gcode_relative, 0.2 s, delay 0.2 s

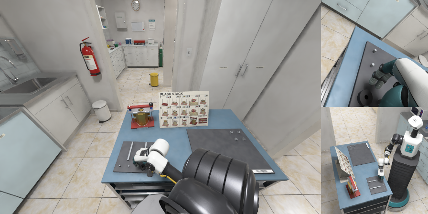R 307 -222 902, 0 0 -100, 90 43 0, 40, tips 15 19 125, 24 74 125, 7 74 126, -10 40 66, -22 39 60. Base. Head -51 38. Camera 44 -71 1558, 50 -61 -62, -77 -63 0

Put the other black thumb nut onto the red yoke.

G91 G1 X-0.5 Y0.3 Z-2.1 A0.0 B0.0 C0.0 S39.7
